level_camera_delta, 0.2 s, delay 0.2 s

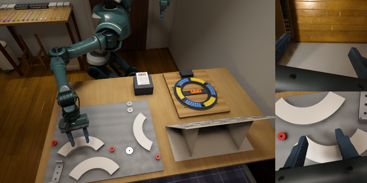R -248 678 282, 15 85 -50, -96 1 -28, 52. L 192 525 1228, 0 100 0, 6 0 100, 110. Base. Camera 792, 1 76 65, 100 -1 0

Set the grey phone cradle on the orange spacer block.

R421506425490527499500 L500501500500500500500 B500500500
